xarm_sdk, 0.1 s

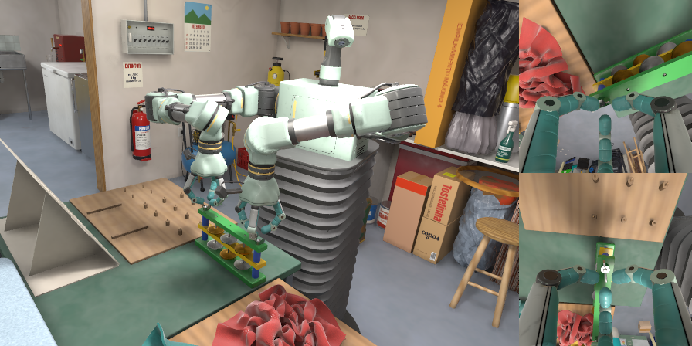R 454 -126 956, 0 0 -100, -79 62 0, 21, tips 0 -18 133, 16 9 133, -16 9 132. L 503 66 956, -1 0 -100, -15 -99 0, 21, tips 0 19 132, 16 -9 132, -16 -10 133. Base. Camera 1163 464 1410, -80 -49 -36, -54 84 8
right.set_servo_cartesian([453.8, -125.6, 955.8, -179.9, -0.2, -128.1])
right.set_gripper_position(123)
right.move_thumb(0.0, -18.2, 132.9)
right.move_index(16.3, 9.1, 132.7)
right.move_middle(-15.7, 8.9, 132.2)
left.set_servo_cartesian([502.7, 65.9, 955.9, -179.9, 0.4, -8.8])
left.set_gripper_position(128)
left.move_thumb(0.0, 19.0, 132.4)
left.move_index(15.9, -8.9, 132.4)
left.move_middle(-16.1, -10.0, 132.6)
base.move(0.0, 0.0, 0.0)

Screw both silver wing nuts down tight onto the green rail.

right.set_servo_cartesian([449.0, -129.4, 955.8, -180.0, -0.2, -92.6])
right.move_thumb(0.0, -18.1, 133.0)
right.move_index(15.8, 9.0, 132.4)
right.move_middle(-15.9, 9.1, 132.3)
left.set_servo_cartesian([507.8, 69.2, 955.4, -179.9, 0.4, 27.2])
left.move_thumb(0.0, 19.1, 132.4)
left.move_index(15.9, -9.1, 132.5)
left.move_middle(-15.7, -10.5, 132.8)
base.move(0.0, 0.1, 0.0)
